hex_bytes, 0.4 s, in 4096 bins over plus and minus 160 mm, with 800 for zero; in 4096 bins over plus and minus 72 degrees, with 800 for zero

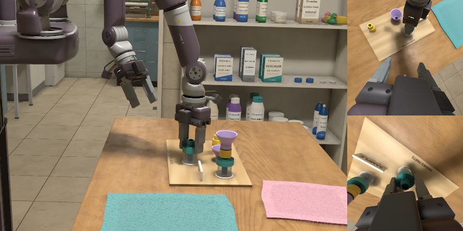R 66 480 1360, 0 100 0, -74 0 68, 48. L -79 376 1473, 43 83 -34, -61 -1 -79, 73. Base. Camera 538, 1 27 96, 100 -3 0

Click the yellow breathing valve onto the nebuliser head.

7FC7FD805800800800582800800800800800800385800800800
